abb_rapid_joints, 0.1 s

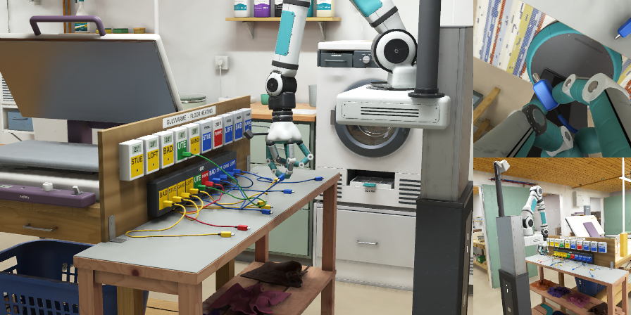R joints -17 28 142 40 16 98, 330 133 135, -10 16 -98, -49 -87 -9, 39, tips 0 28 101, 12 -3 143, 16 22 108, -16 22 108, -12 -2 143. Torso joints 831. Base. Camera -346 2102 562, 38 -91 -18, -92 -38 0
MoveAbsJ [-17.3,28.3,141.9,39.6,16.4,97.5], vmax, fine, tool0;
g_MoveTo 38.8;
Set_thumb [0.0,28.2,100.5];
Set_index [11.8,-2.5,143.1];
Set_middle [15.9,21.8,107.9];
Set_ring [-16.0,21.8,108.5];
Set_little [-12.5,-2.0,143.5];
Set_torso [831.2];
Set_base [0.0,0.0,0.0];

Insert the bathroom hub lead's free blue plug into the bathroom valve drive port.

MoveAbsJ [-6.1,27.8,144.3,42.0,16.4,88.7], vmax, fine, tool0;
g_MoveTo 38.6;
Set_thumb [0.0,28.3,100.5];
Set_index [-4.7,-1.5,132.3];
Set_middle [16.0,21.9,108.1];
Set_ring [-15.7,22.1,107.7];
Set_little [4.3,-1.1,132.5];
